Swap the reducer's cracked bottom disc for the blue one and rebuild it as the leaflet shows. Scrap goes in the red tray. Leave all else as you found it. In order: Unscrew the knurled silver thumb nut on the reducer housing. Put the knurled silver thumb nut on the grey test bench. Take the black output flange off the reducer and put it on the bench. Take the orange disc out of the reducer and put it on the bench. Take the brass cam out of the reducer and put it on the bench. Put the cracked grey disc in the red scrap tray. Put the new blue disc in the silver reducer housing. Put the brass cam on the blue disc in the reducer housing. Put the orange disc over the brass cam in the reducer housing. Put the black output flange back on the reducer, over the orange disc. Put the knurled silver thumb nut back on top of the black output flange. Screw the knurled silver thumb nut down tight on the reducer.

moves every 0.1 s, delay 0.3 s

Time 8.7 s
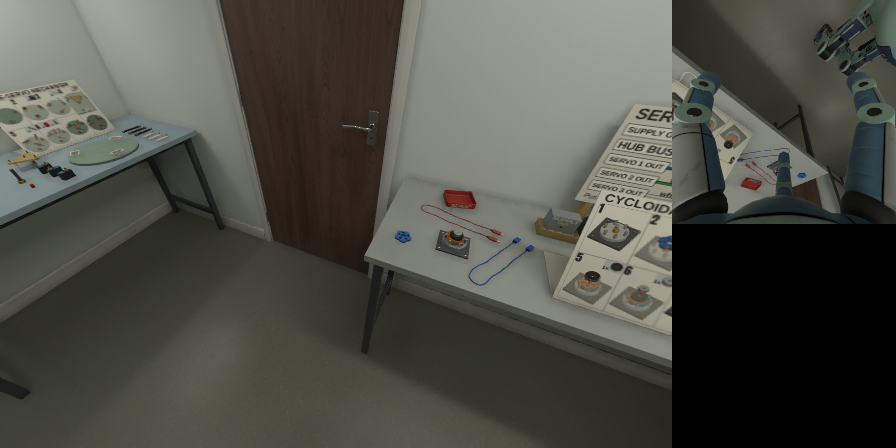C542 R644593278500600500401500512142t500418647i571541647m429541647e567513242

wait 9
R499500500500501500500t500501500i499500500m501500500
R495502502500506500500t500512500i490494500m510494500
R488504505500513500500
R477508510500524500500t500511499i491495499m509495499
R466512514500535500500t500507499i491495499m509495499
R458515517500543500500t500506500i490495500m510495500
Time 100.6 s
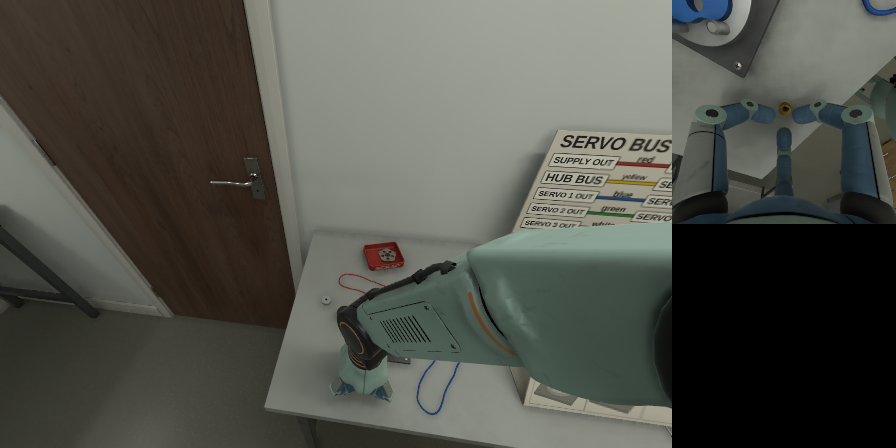C541 R517650299500600500491500400021t500481633i516510632m484509632e547517258

R501507500
R501504500
R500501500
hold
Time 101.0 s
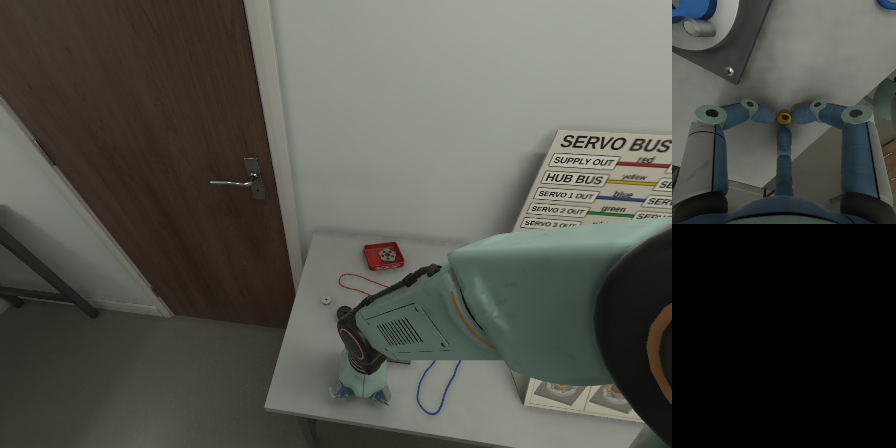C541 R511653296500600500490500400021t500481633i516510632m484509632e539517259

hold
Rt500506500i496497500m504498500
R500501500
Rm504497500
Rt500504500i496498500m504497500
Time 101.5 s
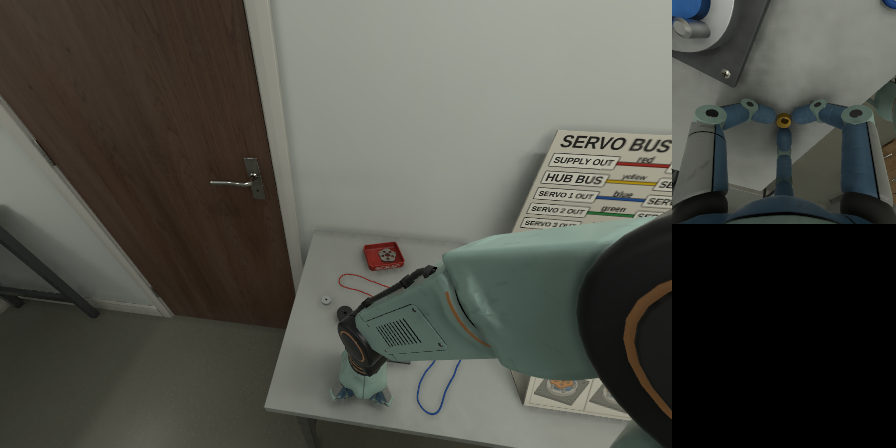C541 R517655299500600500490500401021t500481633i516510632m484509632e545519262

Rt500500499i498499499m502499499
Rt500502498i495498497m504497497
Rt500503497i495497496m505497496
hold
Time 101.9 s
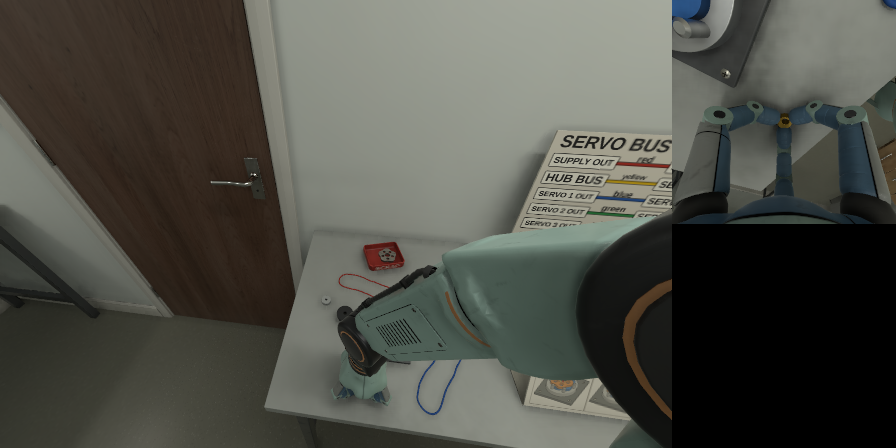C541 R517655299500600500490500401013t500486633i513507633m487507633e545519262

hold
Rm504498497
hold
hold
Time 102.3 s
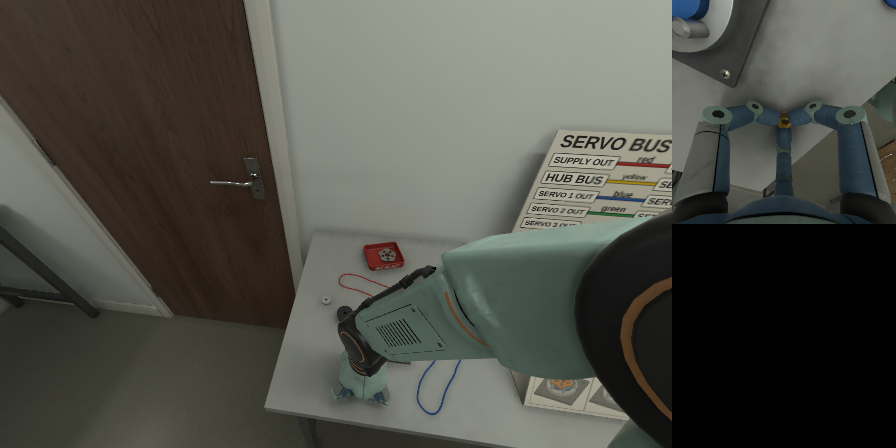C541 R512654296500600500490500400012t500486632i512507632m488507632e539517260

R500498500
R500494500
R500492500
R500491500
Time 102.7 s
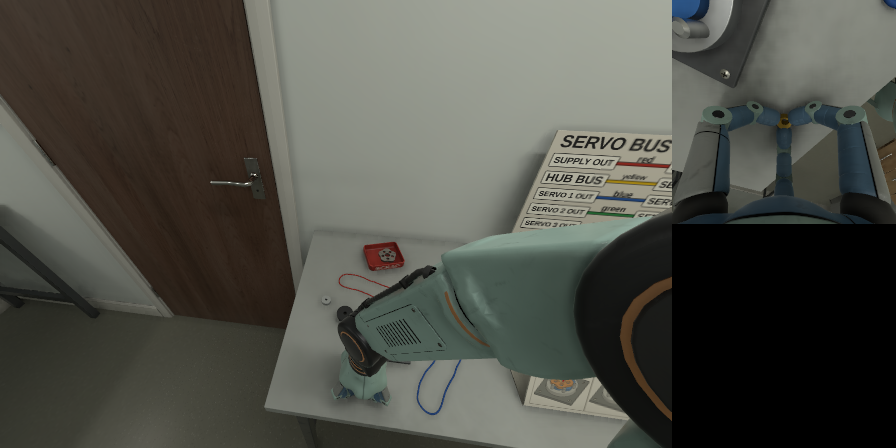C541 R512654296500600500490500400012t500486632i512507632m488507632e539517260

R500493500
hold
hold
hold
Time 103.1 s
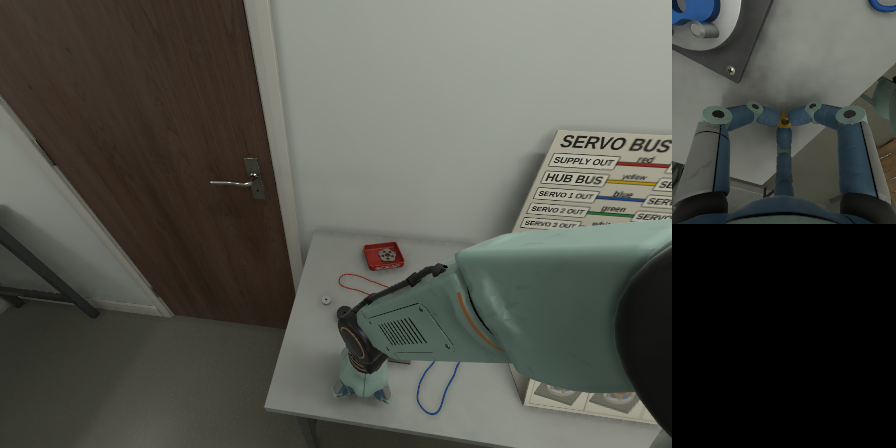C541 R517652299500600500490500401012t500486632i512507632m488507632e546517260

R500494500
R500487500
R501478501
R502472503500501500500
R507474510500502500500
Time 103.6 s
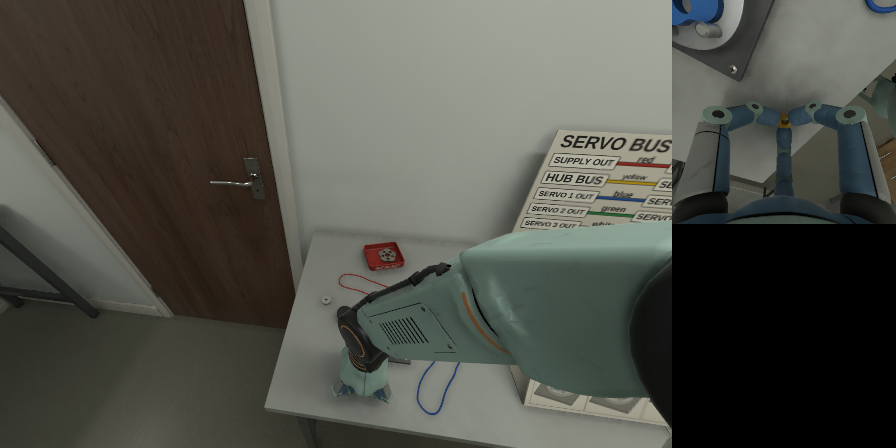C541 R512649296500600500490500400012t500486632i512507632m488507632e541515256

R513481519500503499500
R520490529500504498500
R525497535500505498500
R526500537500506498500
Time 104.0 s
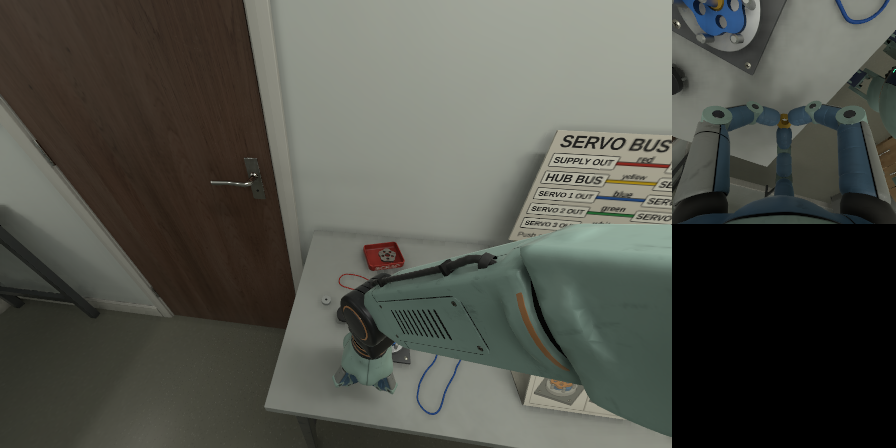C541 R519640301500600501488501401012t500486632i512507632m488507632e551513251

R525501535500505498500
R519503527501504498500
R513505519501503498500
R507507510
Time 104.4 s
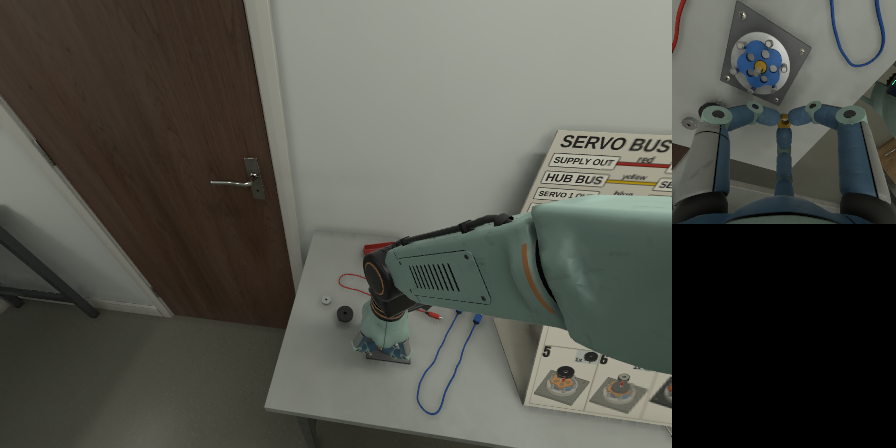C541 R529637315502600500481501402012t500486632i512507632m488507632e552515256

R503508503
R500504501
hold
hold
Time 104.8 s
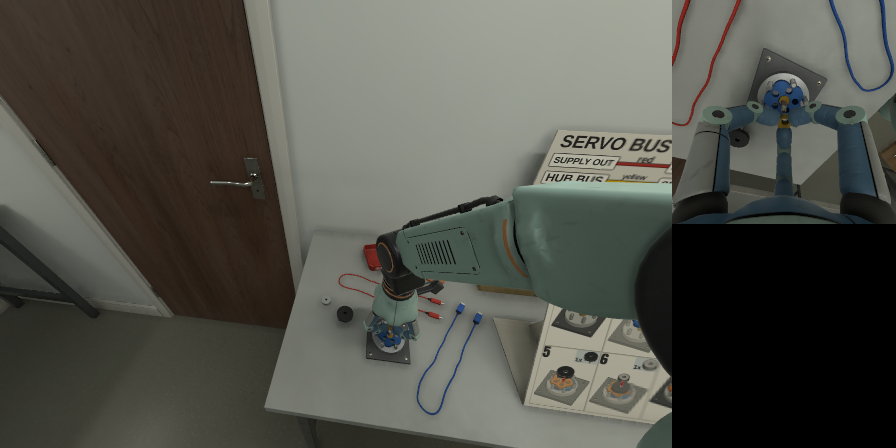C541 R529638321504600500477501403012t500486632i512507632m488507632e546517260

hold
Ri496497497m503497498
hold
hold
R500503500
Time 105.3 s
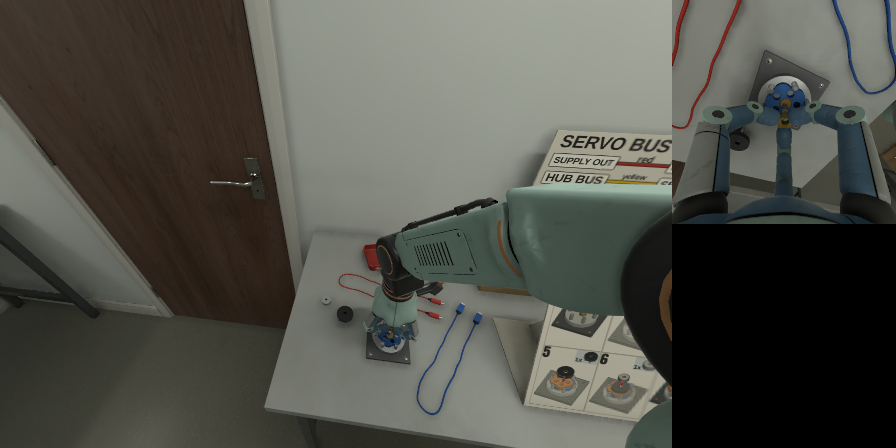C541 R529639322504600501477502403012t500486632i512507632m488507632e546517260

R500506500501501500500
R500508500
R500508499
R500507499
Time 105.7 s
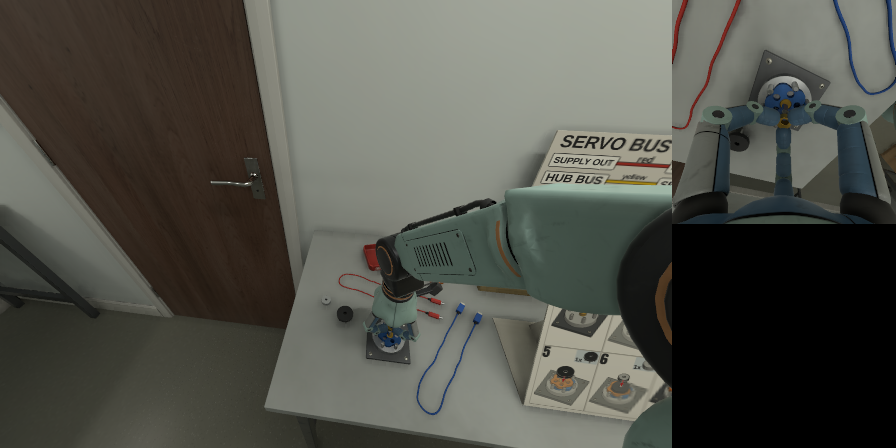C541 R535641324504600501477502403012t500486632i512506632m488507632e552519263

R500505500
hold
R500501500
hold
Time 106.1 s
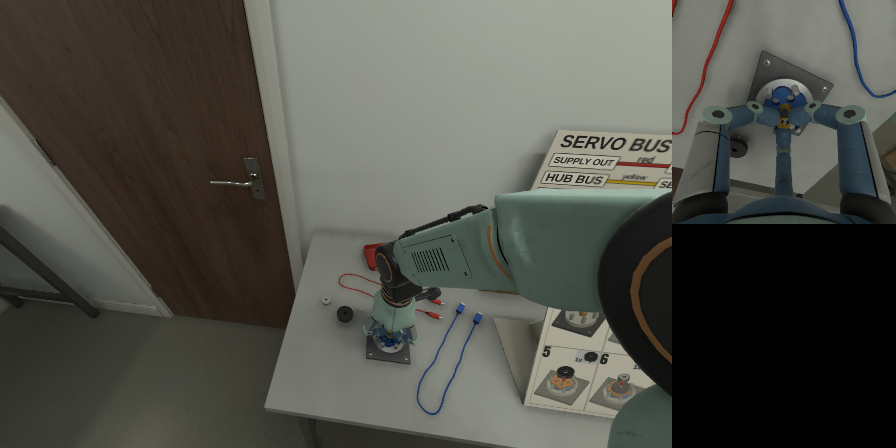C541 R529643321504600501476502403012t500486632i512506632m487507632e546518262

hold
R500503500
R500506500
R500507500
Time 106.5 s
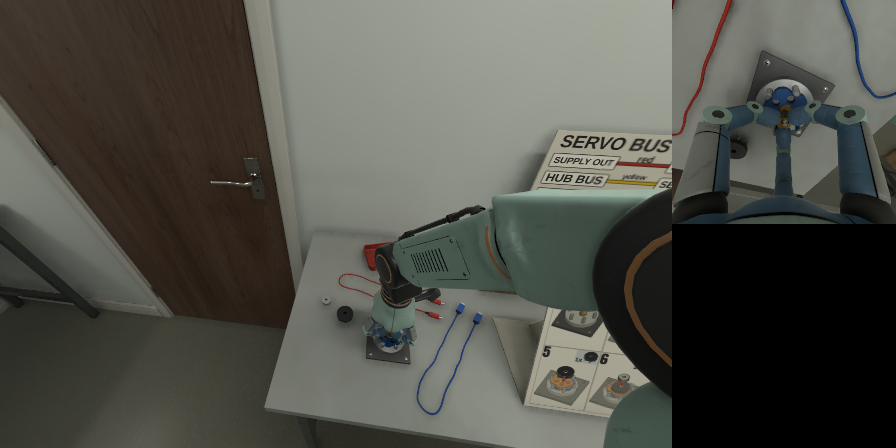C541 R535645324504600501476502403012t500486632i512506632m487507632e551520265

R500506500
hold
R500501500
hold
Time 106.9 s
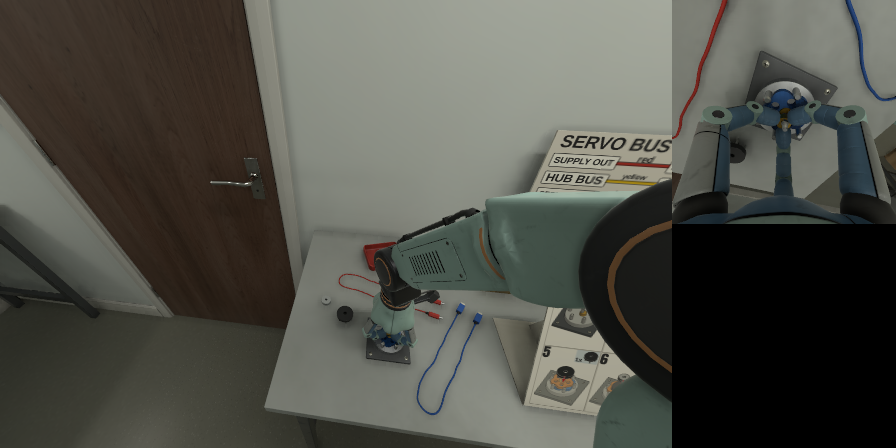C541 R529646321504600501476502403012t500486632i512506632m488507632e545519264

hold
Rt500502499i498499499m502499499
Rt500499500i499500500m501500500
Rt500498500i502501500m498501500
Rt500496500i504502500m496502500
hold
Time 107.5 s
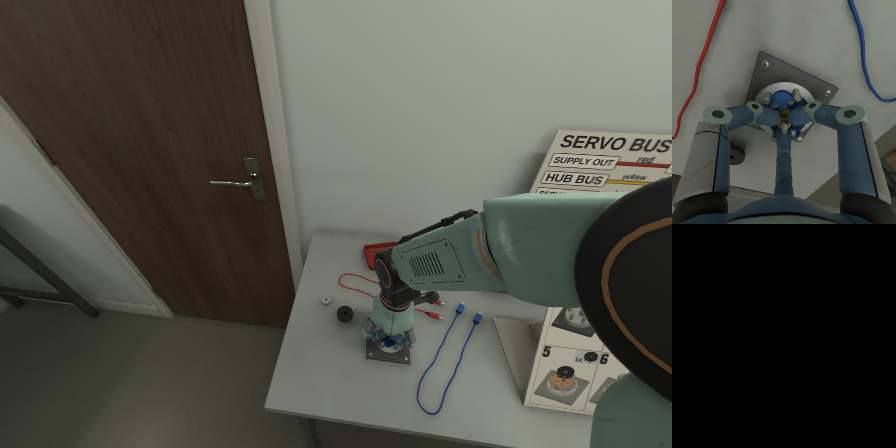C541 R535648324504600501476502403012t500486632i513506632m488507632e551521267

Ri502501500
hold
hold
Rm499500500
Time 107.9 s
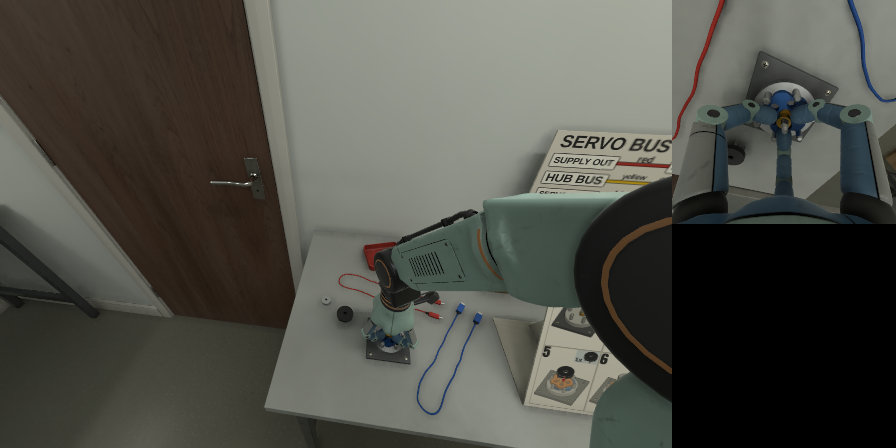C541 R529646321504600501476502403020t500482632i516508632m484509632e545519265

hold
R500498501
R500495500m499500500
R500489500
R500482500
R500481500t500499500i500501500
R500485500i501501500
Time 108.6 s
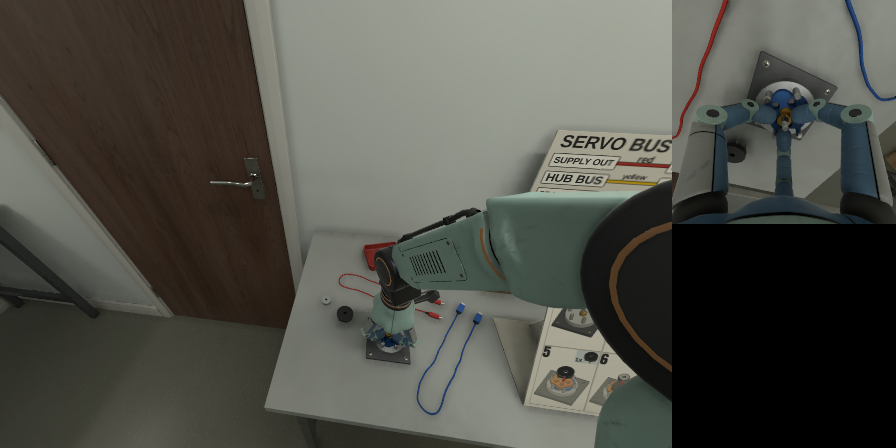C541 R529644321504600502476503403021t500482632i516508632m483509632e545518263

R500491500m500500501
hold
hold
hold
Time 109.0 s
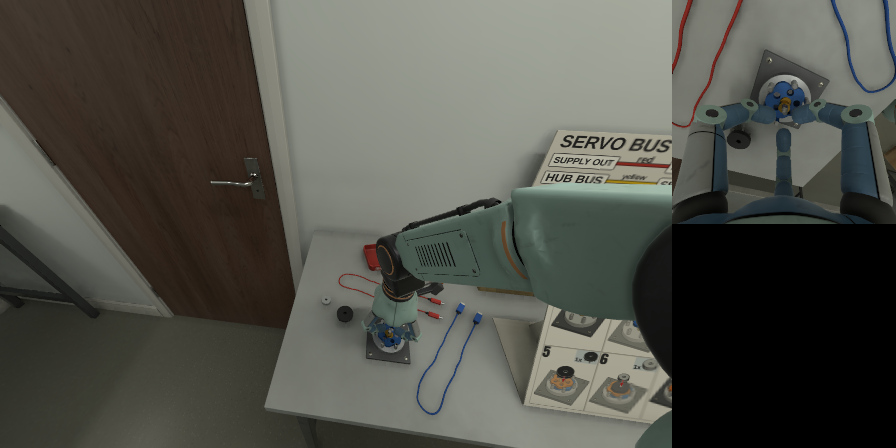C541 R535639324504600502476503403022t500481632i516509632m483509632e552518262

R504496504500501500500t500488501i510507501m490506500
R509492510500502501500t500485503i514508504m487508503
R516494518500504501500t500487503
R524498526500507501500i507504503m493504503
R532500536501509501500
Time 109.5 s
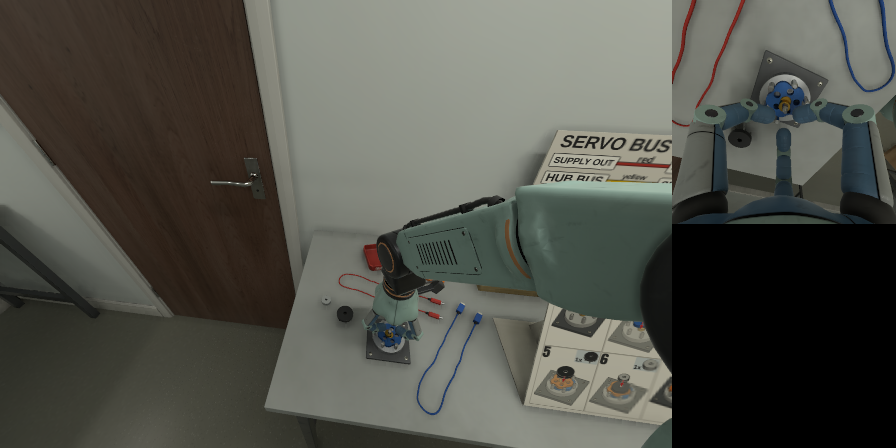C541 R530636323504600502475503403033t500475633i521512633m479512633e547516259

R539500542501510501500
R541500545501511501500
R542500546501511501500
R541500545501511501500
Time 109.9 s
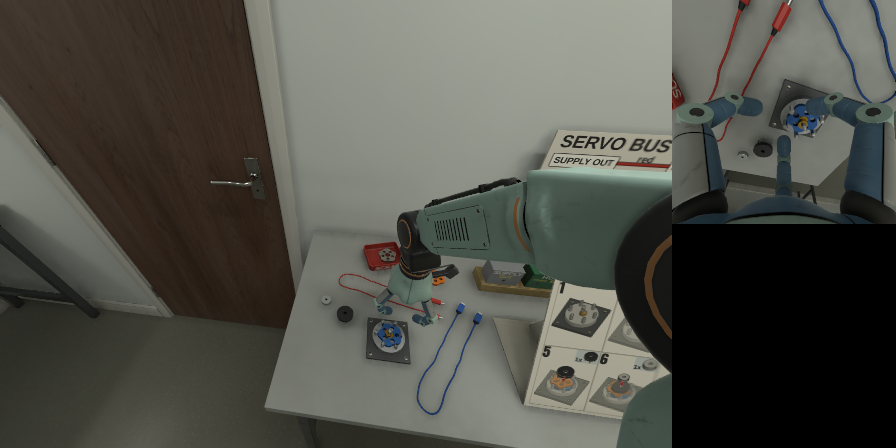C541 R546636336502600501466502406053t500466635i530517636m470517636e555520267

R539501543501510501500
R534502537501509501500
R526505529501507501500
R518511520501505500500
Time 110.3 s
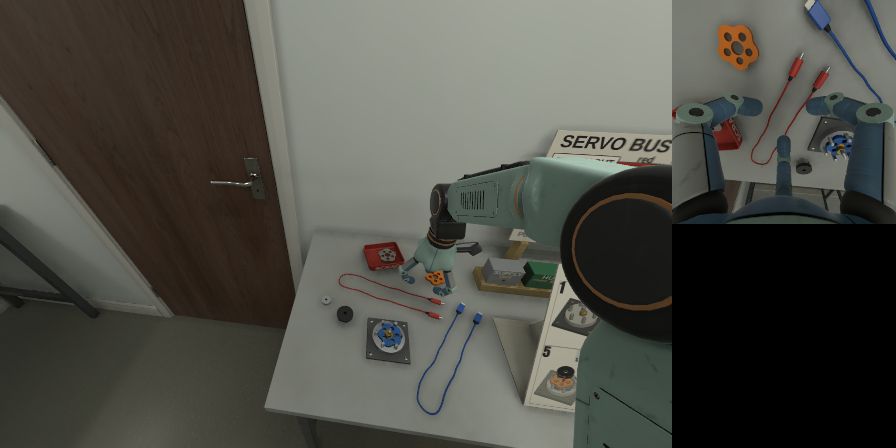C541 R558634353500600502452501412053t500466635i531517636m470517636e555528277

R510518511501503500500
R504523505
R501523501
R500517500
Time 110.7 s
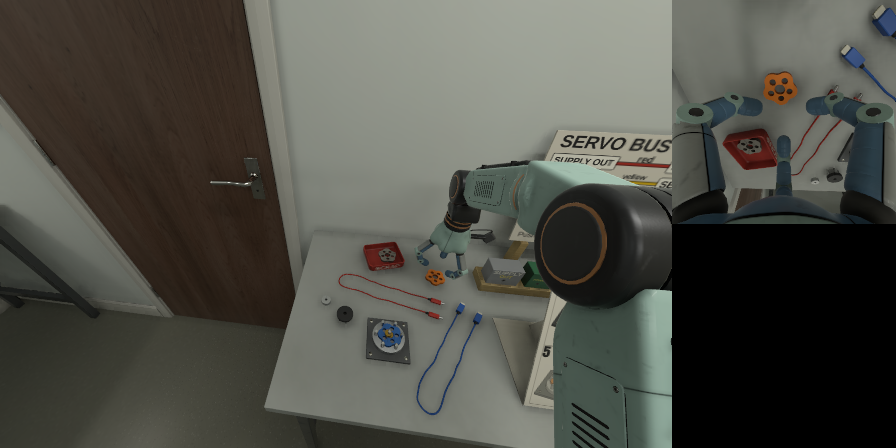C541 R570638367499600502442501419053t500466635i531517636m470517636e561539288

R500511500
R500505500
hold
hold
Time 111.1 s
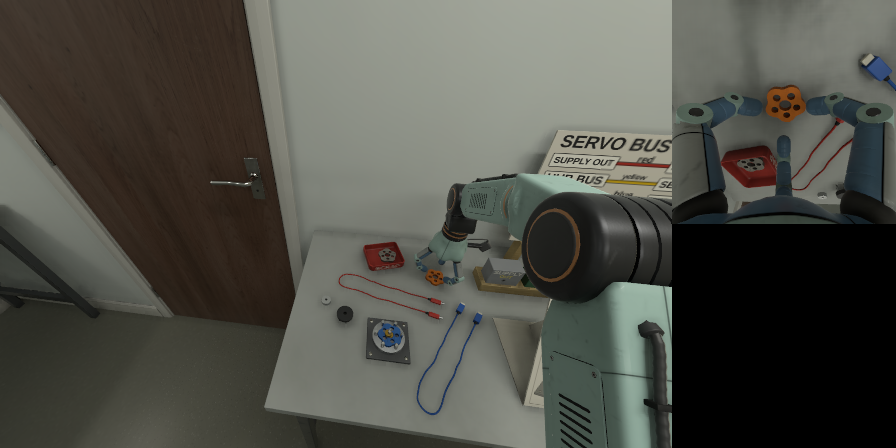C541 R571646368499600502442501419053t500466635i531517636m470517636e561542291

R500503500
R500507499500499500500
R500509499
R500509500
